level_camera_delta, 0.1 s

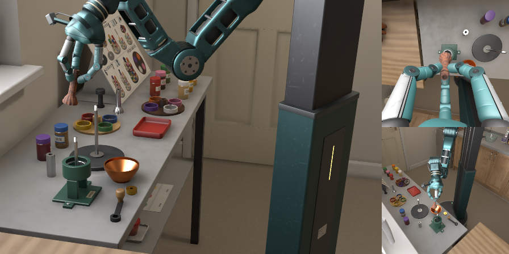R -264 459 1434, -23 97 -10, 65 23 73, 11, tips 0 -15 150, 11 7 150, -11 6 150. Base. Camera 774, 1 38 93, 100 -4 0

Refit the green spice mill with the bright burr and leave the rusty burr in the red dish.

R505481544497503513497t500520488i475485481m525485481 B500500500
